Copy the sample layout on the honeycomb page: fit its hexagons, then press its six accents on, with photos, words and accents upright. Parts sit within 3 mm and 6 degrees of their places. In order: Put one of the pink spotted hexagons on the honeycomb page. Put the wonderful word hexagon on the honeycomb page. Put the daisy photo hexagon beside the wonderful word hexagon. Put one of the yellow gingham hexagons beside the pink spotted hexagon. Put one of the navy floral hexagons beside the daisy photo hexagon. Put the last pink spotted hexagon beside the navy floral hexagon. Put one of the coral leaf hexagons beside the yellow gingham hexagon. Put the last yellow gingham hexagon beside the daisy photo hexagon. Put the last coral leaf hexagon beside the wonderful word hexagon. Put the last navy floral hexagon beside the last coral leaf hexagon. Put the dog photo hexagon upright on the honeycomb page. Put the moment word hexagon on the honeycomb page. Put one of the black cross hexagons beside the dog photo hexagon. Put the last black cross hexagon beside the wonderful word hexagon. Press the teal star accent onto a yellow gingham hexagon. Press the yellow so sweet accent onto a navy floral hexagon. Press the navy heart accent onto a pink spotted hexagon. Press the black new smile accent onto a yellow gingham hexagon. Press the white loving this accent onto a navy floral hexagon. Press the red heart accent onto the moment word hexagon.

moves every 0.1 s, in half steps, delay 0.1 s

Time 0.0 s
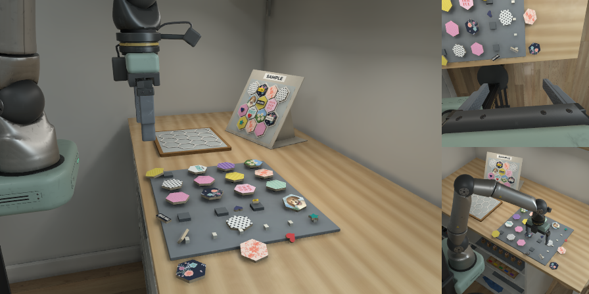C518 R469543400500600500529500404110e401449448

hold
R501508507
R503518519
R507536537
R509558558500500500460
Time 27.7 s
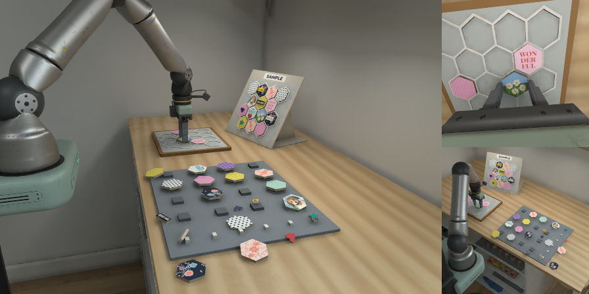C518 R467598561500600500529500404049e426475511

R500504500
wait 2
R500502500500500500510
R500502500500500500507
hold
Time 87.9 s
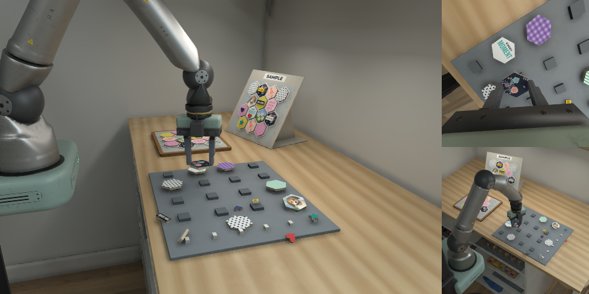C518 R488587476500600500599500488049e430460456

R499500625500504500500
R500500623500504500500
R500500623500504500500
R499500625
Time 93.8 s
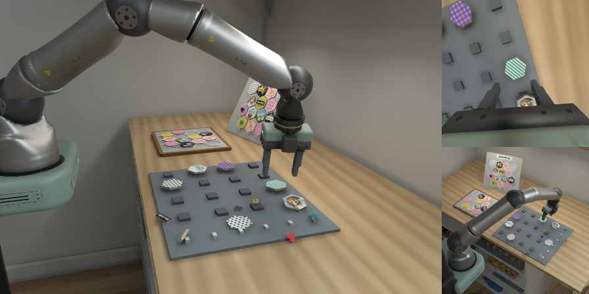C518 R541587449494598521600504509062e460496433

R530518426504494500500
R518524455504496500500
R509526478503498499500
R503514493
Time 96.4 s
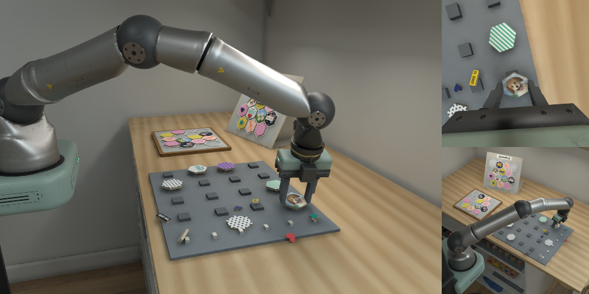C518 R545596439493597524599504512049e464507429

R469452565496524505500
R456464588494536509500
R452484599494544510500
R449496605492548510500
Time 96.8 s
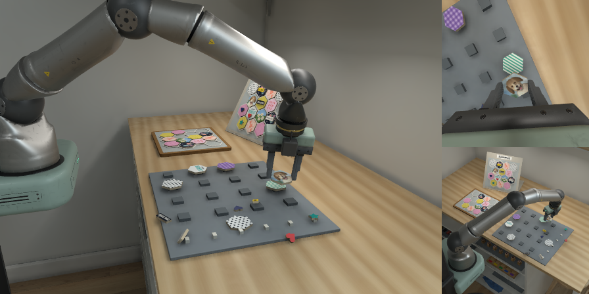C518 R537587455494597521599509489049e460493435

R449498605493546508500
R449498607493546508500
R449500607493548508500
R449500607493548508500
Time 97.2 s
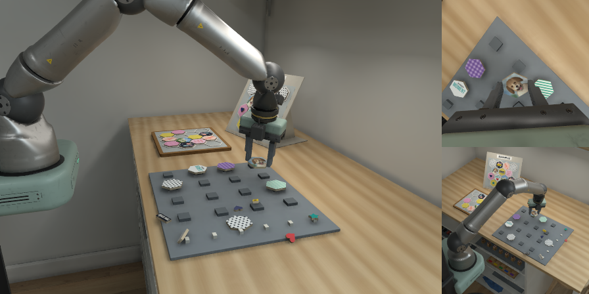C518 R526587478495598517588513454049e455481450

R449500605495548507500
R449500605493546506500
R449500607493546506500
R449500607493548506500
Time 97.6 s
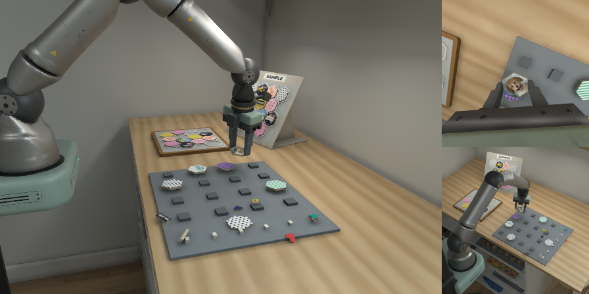C518 R514587502496599514565513425049e449475466

R447500606493548506500
R449500607494548504500
R449500607494548504500
R449500607494548504500
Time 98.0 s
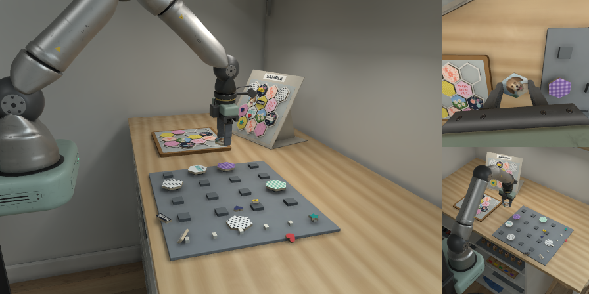C518 R502587526497599510532511406049e443473483

R449500605495548502500
R449500605495548502500
R449500607495548502500
R449502607496548500500
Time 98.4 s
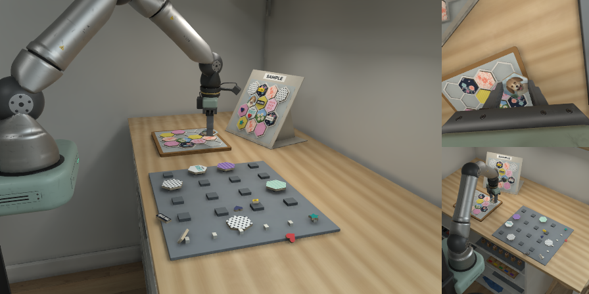C518 R491587550498600506495506400049e435474500

R449500605496548500500
R449504605496548500500
R453512602496548500500
R459524585496548500500
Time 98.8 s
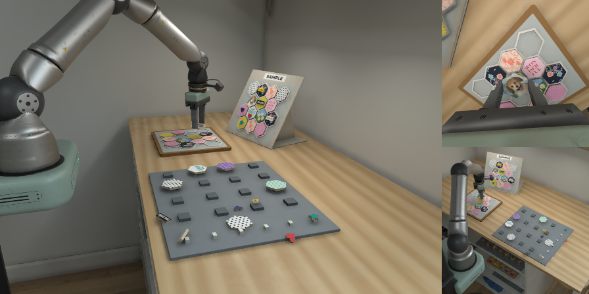C518 R479588573499600503459502409049e426479516

R468532563496546499500
R484534535498534499500
R495528513498522499500
R499516502
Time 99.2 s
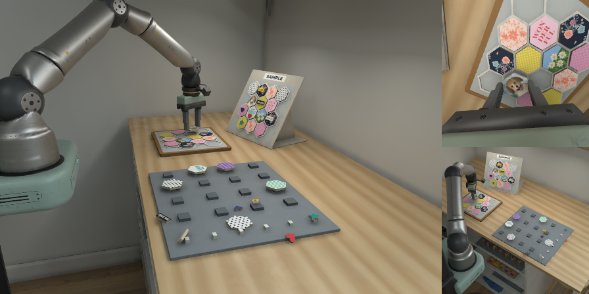C518 R473595585500600500434500425049e421488528

hold
hold
hold
R500506500
R501512498
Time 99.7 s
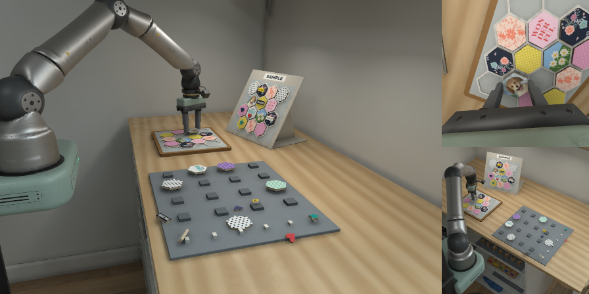C518 R473596585500600500432500427049e421489529

R501514498500502500500
R498510499
R498506499
R500504500
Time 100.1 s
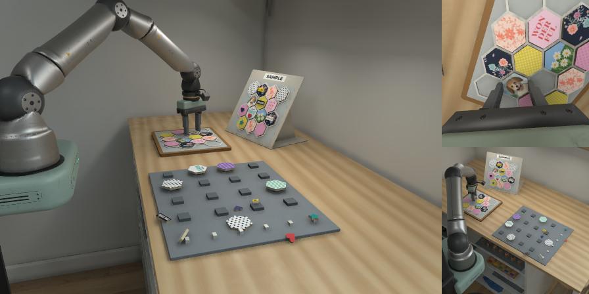C518 R473598585500600500431500427049e421491529

hold
hold
R502502501500500500510
R502502501500500500507
hold
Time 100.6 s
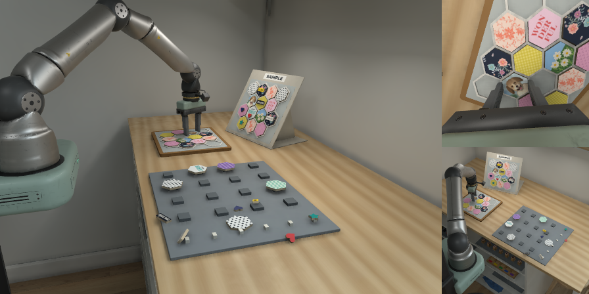C518 R473599585500600500431500427049e421491529

hold
R498500499
hold
hold
hold
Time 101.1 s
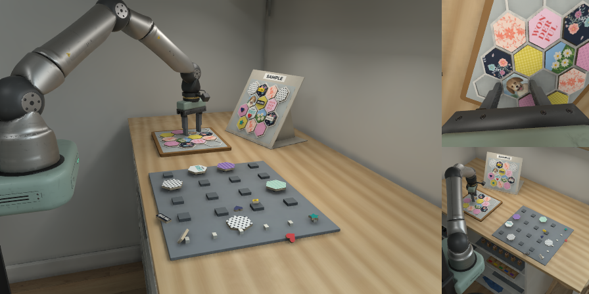C518 R473599585500600500431500427056e421491529

R500484500
R500468494
R505454467
R508450437500498500506
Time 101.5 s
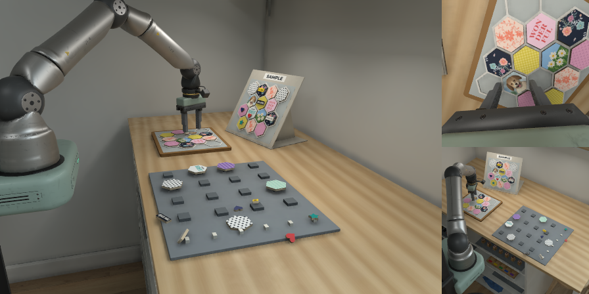C518 R473594583500600500431500427056e420489528

R511462409
R513480393500498500500
R513492387
R515498383500498500500
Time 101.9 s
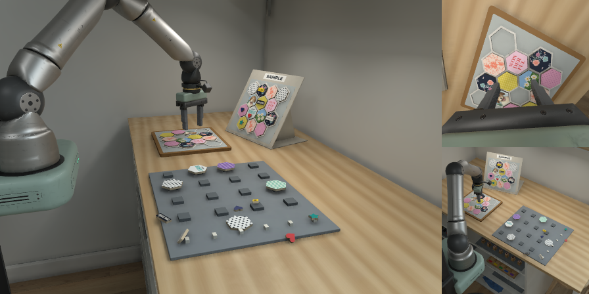C518 R476587562500600500432501426062e420476517

R515500383499496502500
R514500385
R514500385498498499500
R514500385
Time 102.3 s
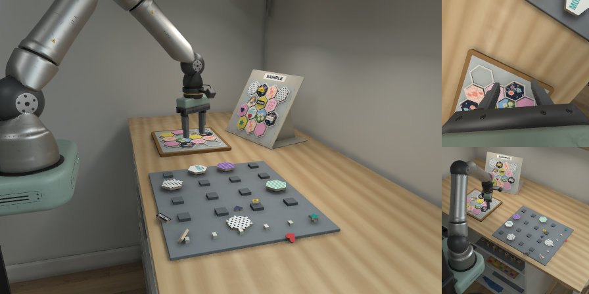C518 R479587536500600500434500425062e422468504

R514500385500498500500
R514500385
R513502387499498502500
R514504391
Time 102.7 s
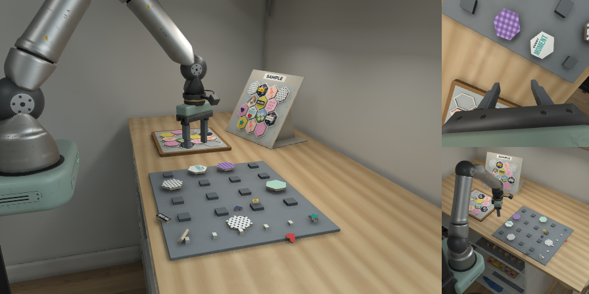C518 R483587507500600500435500424062e424462489

R512510406498498499500
R508516426
R505518455500498500500
R503520477
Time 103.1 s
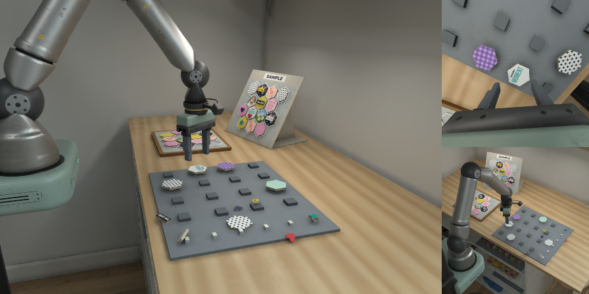C518 R485590491500600500436500423062e428462482

R501512492
R501504498
hold
hold
R499510502
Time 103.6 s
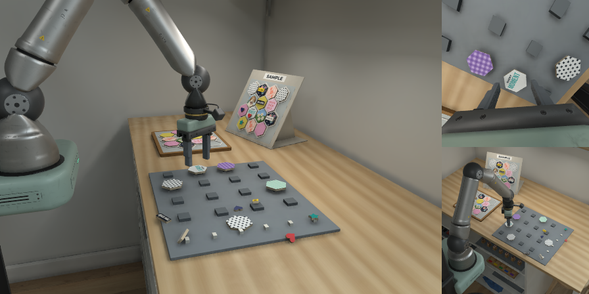C518 R485592489500600500437500423062e429462482

R499520502
R499522502
R500518500
R500512500
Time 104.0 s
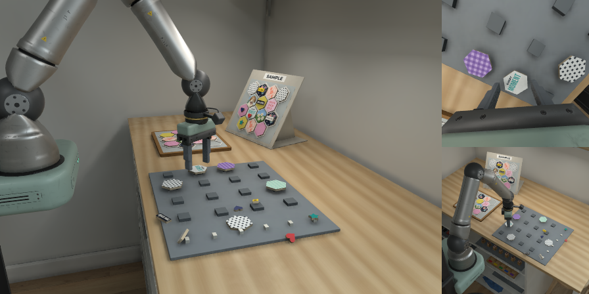C518 R485595490500600500436500423062e431464483

R500508500
hold
hold
R500500500500500500489
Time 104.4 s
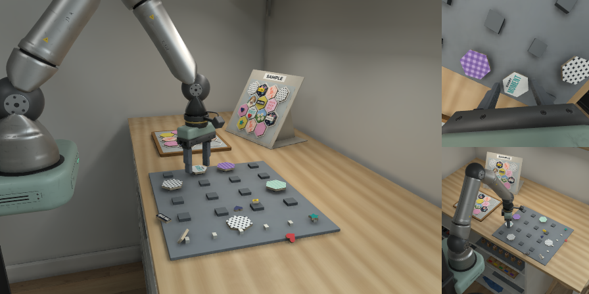C518 R485597490500600500436500423062e433465483

hold
hold
hold
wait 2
R500500500500500500491
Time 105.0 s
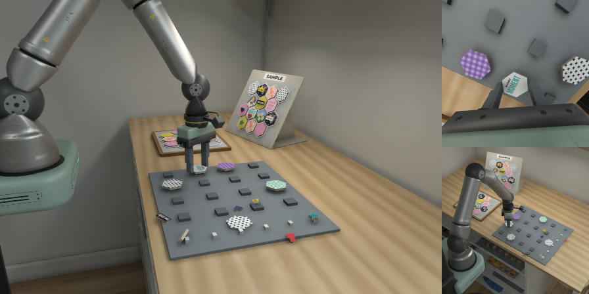C518 R485597490500600500436500423051e433465483

hold
hold
hold
hold
R500500500500500500504
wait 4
R499482502
R496466509
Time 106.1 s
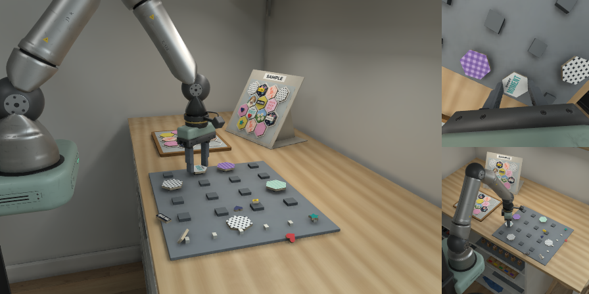C518 R485597490500600500436500423049e433465483

R488456540
R483458575
R477472601500502500500
R472486614
